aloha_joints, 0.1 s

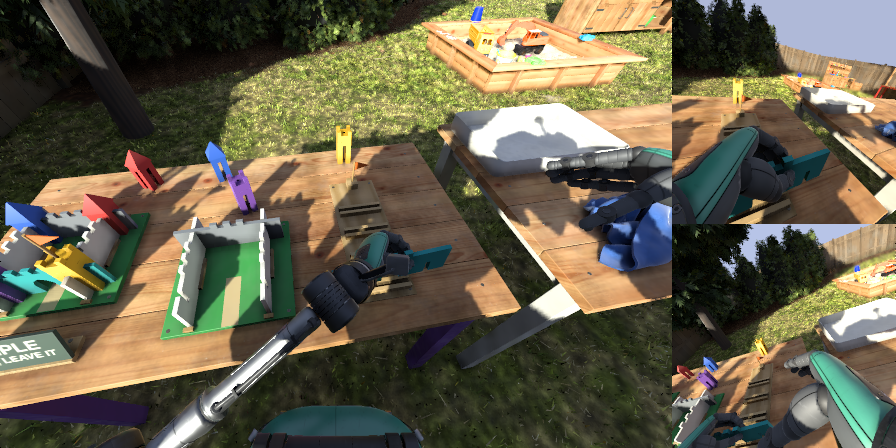R joints -36 57 56 123 109 -55 28, 416 -337 300, 14 81 -57, 98 -18 -1, 96, tips 15 -12 123, 21 106 124, 4 106 125, -13 107 122, -28 104 102. L joints 14 12 -49 116 -6 -49 78, 419 -141 115, 13 -76 -64, -99 -8 -10, 3, tips 18 -41 123, 22 -60 123, 5 -57 122, -13 -68 122, -28 -70 110. Torso joints 225. Base. Head 0 41. Camera 147 0 550, 64 0 -77, 0 -100 0
[0.237, 0.211, -0.862, 2.029, -0.101, -0.855, 1.357, 0.03, 0.018, -0.041, 0.123, 0.022, -0.060, 0.123, 0.005, -0.057, 0.122, -0.013, -0.068, 0.122, -0.028, -0.070, 0.110, -0.622, 0.995, 0.973, 2.139, 1.911, -0.963, 0.492, 1.00, 0.015, -0.012, 0.123, 0.021, 0.106, 0.124, 0.004, 0.106, 0.125, -0.013, 0.107, 0.122, -0.028, 0.104, 0.102, 0.225, 0.000, 0.000, 0.000, -0.001, 0.723]

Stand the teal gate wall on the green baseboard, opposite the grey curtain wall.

[0.332, 0.218, -0.886, 2.130, -0.086, -1.037, 1.410, 0.00, 0.020, -0.063, 0.112, 0.021, -0.048, 0.119, 0.005, -0.048, 0.117, -0.013, -0.068, 0.122, -0.028, -0.070, 0.110, -0.622, 0.995, 0.975, 2.140, 1.911, -0.964, 0.493, 1.00, 0.015, -0.012, 0.123, 0.021, 0.106, 0.124, 0.004, 0.106, 0.125, -0.013, 0.107, 0.122, -0.028, 0.104, 0.102, 0.224, 0.000, 0.000, 0.000, -0.001, 0.723]
